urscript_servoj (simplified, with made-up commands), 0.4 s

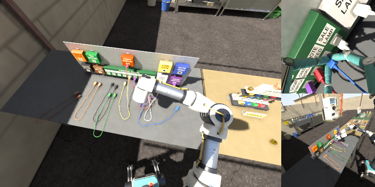R joints 137 30 -99 90 -120 83 80, 852 -138 85, 72 -27 -64, -60 20 -77, 9, tips 0 -3 197, 12 7 199, -12 8 199. Torso joints 85. Base. Camera 401 -16 751, 45 -8 -89, -18 -98 0
servoj([2.3885, 0.5298, -1.7336, 1.5764, -2.0997, 1.4524, 1.3976])
rq_move(242)
set_thumb([0.000, -0.003, 0.197])
set_index([0.012, 0.007, 0.199])
set_middle([-0.012, 0.008, 0.199])
set_torso([0.085])
set_base([0.000, 0.000, 0.0000])

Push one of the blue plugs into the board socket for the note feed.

servoj([2.3798, 0.5324, -1.7344, 1.5500, -2.1069, 1.4337, 1.3783])
set_thumb([0.000, -0.001, 0.196])
set_index([-0.016, 0.000, 0.187])
set_middle([0.017, -0.001, 0.187])
set_base([0.000, 0.000, -0.0003])
